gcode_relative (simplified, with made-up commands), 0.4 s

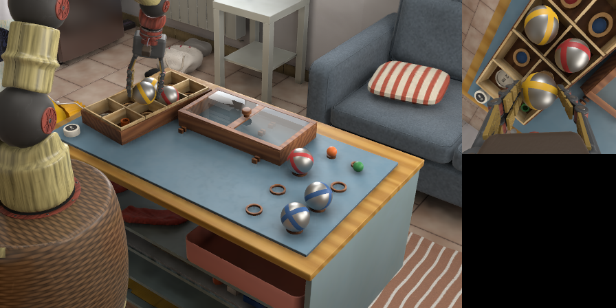R 634 237 117, -10 14 -99, 59 -79 -17, 69. Base. Camera -671 -1022 1045, 68 49 -54, 58 -81 0

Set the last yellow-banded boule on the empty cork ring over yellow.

G91 G1 X-1.2 Y-1.4 Z-26.1 A0.0 B0.0 C0.0 S58.9
